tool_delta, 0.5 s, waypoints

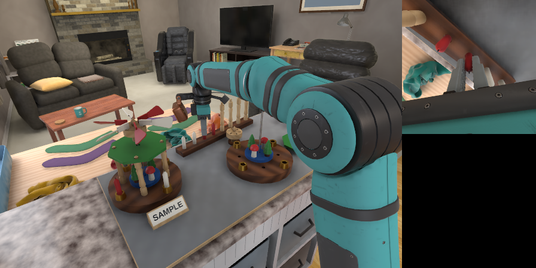R -10 421 794, 0 100 0, 7 0 -100, 13. Camera 1350, -3 48 88, 100 5 0

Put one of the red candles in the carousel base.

R500500479500500498494
